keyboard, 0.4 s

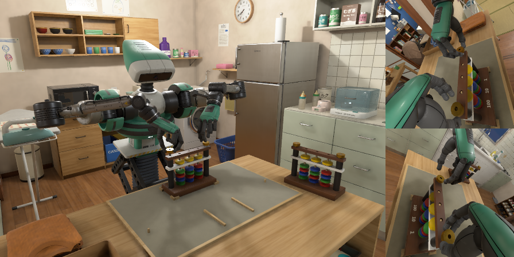R -94 359 996, 0 100 0, 99 0 11, 21, tips 15 27 124, 24 61 125, 6 64 125, -10 43 56, -22 42 51. L 49 346 1098, 0 100 0, 41 0 91, 40, tips 15 -19 124, 24 -74 125, 6 -74 125, -10 -40 66, -22 -39 59. Base. Camera 557, 0 27 96, 100 2 0

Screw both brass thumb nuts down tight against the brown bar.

R> f7 x15 L> x1
